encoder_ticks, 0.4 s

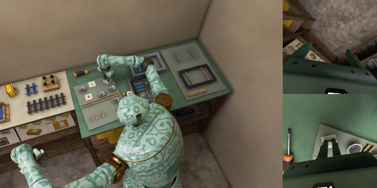R joints 112 44 -75 92 137 -132 4, 617 -251 824, 0 -1 -100, -100 -2 0, 15. L joints 7 126 11 99 152 -92 42, 525 440 880, -1 -1 -100, -1 100 -1, 110. Torso joints 90. Base. Camera -64 423 2138, 27 -46 -85, -82 -57 5
3318,2545,1199,3090,3606,549,2098,15,2125,3486,2176,3178,3774,998,2529,110,90,0,0,2048

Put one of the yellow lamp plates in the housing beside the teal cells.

3421,2582,1164,3017,3711,476,2104,9,2125,3486,2176,3178,3774,998,2530,110,90,0,0,2048
